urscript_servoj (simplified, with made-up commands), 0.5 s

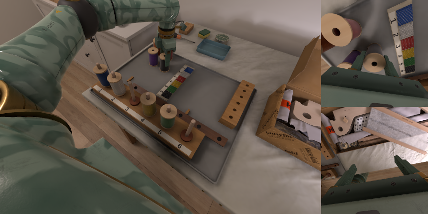R joints 152 -10 121 78 10 102 96, 537 -430 323, 0 0 -100, 0 -100 0, 110. L joints 104 43 -97 68 122 -100 22, 636 340 63, -1 2 -100, -56 -83 -1, 50. Torso joints 185. Base. Head 36 57. Camera 194 42 463, 44 32 -84, 59 -80 0
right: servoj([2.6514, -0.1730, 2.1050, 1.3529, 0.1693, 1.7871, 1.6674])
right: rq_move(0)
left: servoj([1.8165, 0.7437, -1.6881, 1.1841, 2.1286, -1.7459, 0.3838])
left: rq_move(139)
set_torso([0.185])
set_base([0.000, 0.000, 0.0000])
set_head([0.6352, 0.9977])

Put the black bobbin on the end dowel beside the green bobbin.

left: servoj([1.9037, 0.7731, -1.6957, 1.3063, 2.2021, -1.8359, 0.5132])
left: rq_move(162)
set_base([0.000, 0.000, -0.0002])
